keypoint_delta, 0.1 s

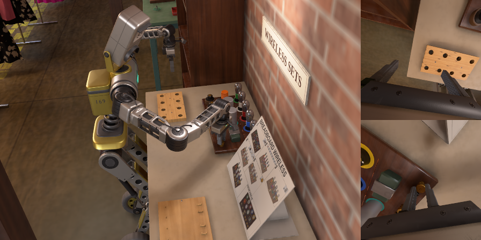R 111 1154 1441, -1 100 9, -60 7 -80, 23. L -127 1025 2002, 0 100 0, 9 0 -100, 110. Base. Camera 1216, -4 58 82, 100 7 0

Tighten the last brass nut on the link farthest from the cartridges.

R500500500508501484492498517 L500500500 B500500500
